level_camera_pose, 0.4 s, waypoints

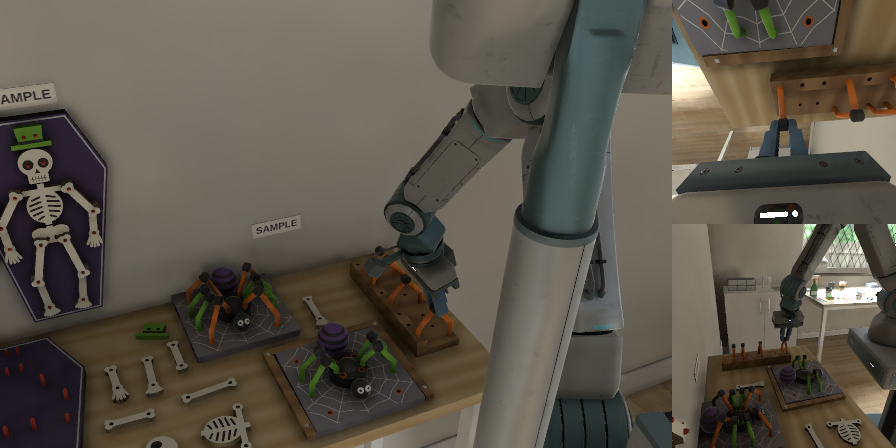R 192 755 966, 29 95 13, -42 0 91, 13. Base. Camera 846, 1 52 85, 100 -2 0
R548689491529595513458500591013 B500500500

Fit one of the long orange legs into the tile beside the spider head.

R546669489529595513458500591000
